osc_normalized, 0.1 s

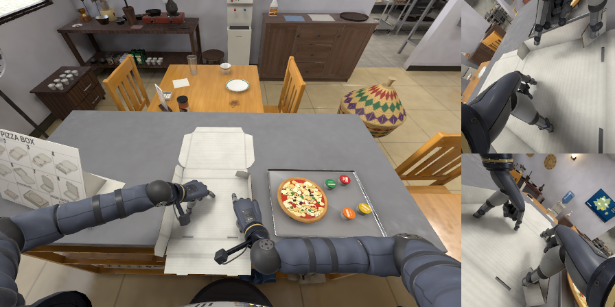R 382 -12 57, 37 10 -92, 89 26 38, 72, tips 16 -13 123, 15 106 124, 6 43 74, -10 40 66, -21 39 60. L 427 125 13, 1 -1 -100, -67 75 -1, 70, tips 15 12 123, 15 -102 125, 6 -44 74, -10 -40 66, -22 -39 59. Base. Camera 125 3 680, 64 2 -77, 4 -100 0

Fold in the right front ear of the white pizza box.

[0.021, -0.019, 0.021, 0.000, 0.000, 0.000, -0.47, 0.000, 0.000, 0.000, 0.000, 0.000, 0.000, 0.000, 0.000, 0.000, 0.000, 0.000, 0.000, 0.000, 0.000, 0.000, 0.000, 0.000, 0.000, 0.000, 0.000, 0.000, -0.15, 0.000, 0.000, 0.000, 0.000, 0.000, 0.000, 0.000, 0.000, 0.000, 0.000, 0.000, 0.000, 0.000, 0.000, 0.000, 0.000, 0.000, 0.000]
